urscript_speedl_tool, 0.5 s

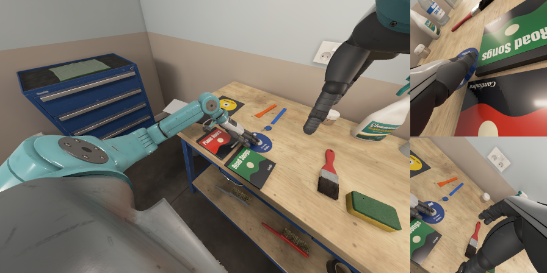R 190 126 190, 0 100 0, 68 0 73, 96, tips 15 -12 123, 21 106 124, 4 106 125. L 120 452 404, 2 100 0, -99 2 10, 31, tips 55 -104 75, 27 -143 97, 4 -155 100. Camera 436, 0 71 71, 100 0 0

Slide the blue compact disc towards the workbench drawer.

speedl(in_tool([0.000, 0.000, 0.000, 0.00, 0.00, 0.00]), a=5) # right
rq_move(0) # right
set_thumb([0.000, 0.000, 0.000]) # right
set_index([0.000, 0.000, 0.000]) # right
set_middle([0.000, 0.000, 0.000]) # right
speedl(in_tool([0.078, -0.145, -0.001, 0.01, 0.00, 0.28]), a=5) # left
rq_move(186) # left
set_thumb([0.000, 0.000, 0.000]) # left
set_index([0.000, 0.000, 0.000]) # left
set_middle([0.000, 0.003, 0.004]) # left
